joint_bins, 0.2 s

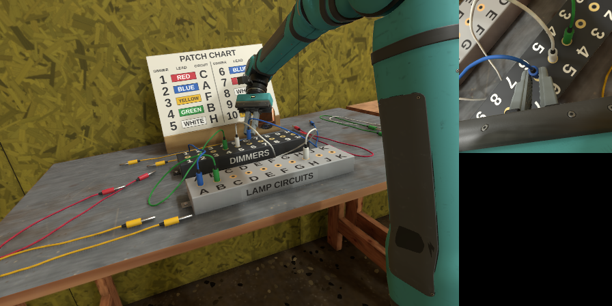R joints 17 9 100 24 103 36, 624 -77 83, -37 53 -76, 82 58 0, 12. Camera 4 355 312, 81 -46 -36, -53 -84 -11

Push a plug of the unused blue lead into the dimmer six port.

128 129 129 128 126 127 0
